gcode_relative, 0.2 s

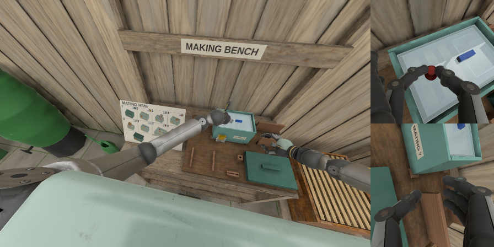R 556 -384 147, 64 38 -67, 75 -12 65, 36, tips 0 -27 145, 23 26 147, 0 26 147, -23 26 147. L 663 -144 185, 64 -37 -67, -49 -87 1, 9, tips 0 13 145, 23 -90 139, 0 -14 147, -23 -91 138. Base. Head 12 54. Camera 126 11 805, 57 12 -81, 20 -98 0

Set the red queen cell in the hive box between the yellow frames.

T1 G91 G1 X0.0 Y0.0 Z0.0 A0.0 B0.0 C0.0 S36.1
T2 G91 G1 X0.2 Y-0.5 Z-7.3 A0.0 B0.0 C0.0 S0.0
